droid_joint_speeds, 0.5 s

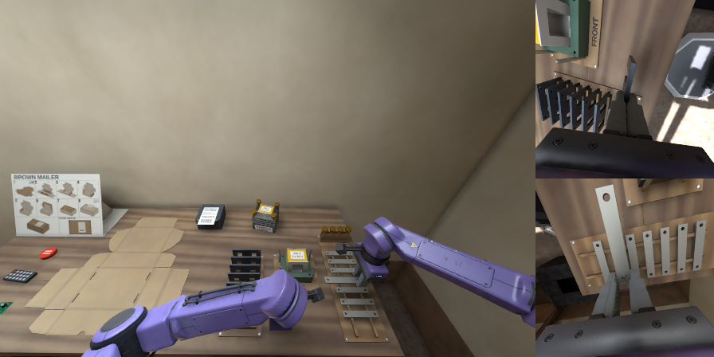R joints 46 86 124 124 51 100 -74, 394 -356 974, 0 0 -100, 98 -17 0, 19. L joints 55 7 103 113 -9 139 -61, 352 -79 976, 26 -3 -97, -95 16 -26, 6. Torso joints 830. Base. Camera 138 -17 1565, 82 -13 -56, -16 -99 0

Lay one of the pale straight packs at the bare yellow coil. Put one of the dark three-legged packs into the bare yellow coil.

[0.48, -0.88, -0.31, -0.81, -0.34, 0.29, -0.14, 1.00, 0.04, -0.25, -0.72, -0.24, -1.02, -0.31, 0.63, 1.00, -0.001, 0.000, 0.000, 0.000]
